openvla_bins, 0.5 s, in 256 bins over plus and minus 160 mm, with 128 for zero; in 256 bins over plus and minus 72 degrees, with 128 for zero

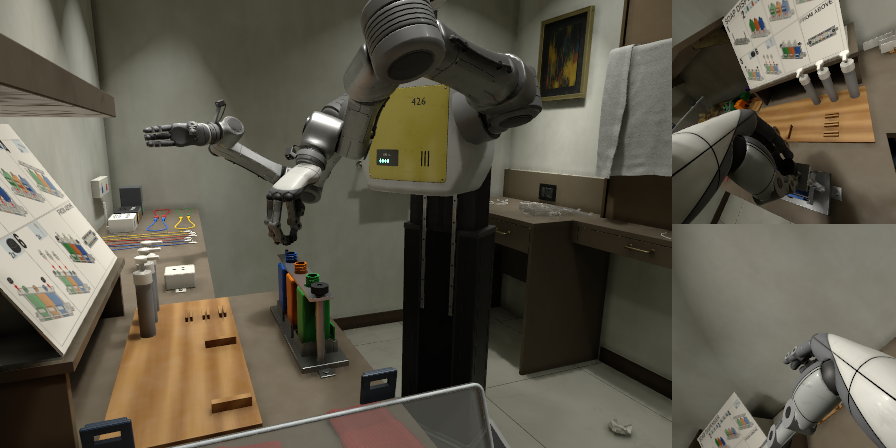R -445 -249 1188, -1 23 -97, -100 9 3, 104, tips 9 -10 133, 25 112 135, 7 113 135, -11 113 131. L -99 24 895, 1 98 20, 55 -17 82, 19, tips 16 -33 134, 25 -69 135, 6 -68 135, -12 -47 60. Base. Camera 361, -1 -98 -20

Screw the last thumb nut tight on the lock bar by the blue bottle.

128 128 128 128 128 128 255 128 128 128 128 128 128 128 128 128 128 128 128 127 138 129 127 128 129 11 128 128 128 128 128 128 128 128 128 128 128 128 128 128 128
